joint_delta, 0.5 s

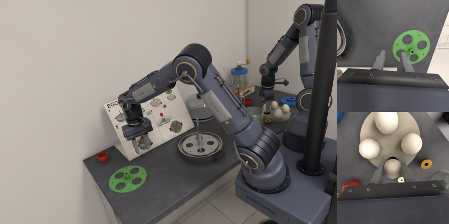R joints -5 16 -30 122 -18 37 -50, 339 -338 52, 0 0 -100, -64 77 0, 42. L joints 3 23 -22 87 -11 63 -27, 462 399 142, 0 0 -100, 15 99 0, 36. Torso joints 516. Camera -281 753 688, 74 -51 -44, -62 -77 -15

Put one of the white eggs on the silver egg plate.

R370541543444514571685496
